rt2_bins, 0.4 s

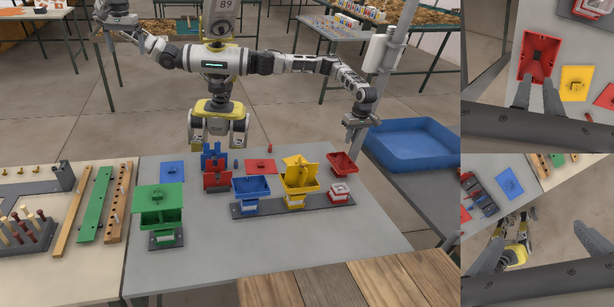R 301 -300 1317, 0 0 -100, 0 -100 0, 110. L 281 616 991, 1 0 -100, 31 -95 0, 19. Base. Camera 1296 199 1651, -79 -8 -61, -12 99 3

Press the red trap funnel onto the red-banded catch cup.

0 128 128 128 128 128 128 0 127 128 117 127 129 128 118 128 128 128
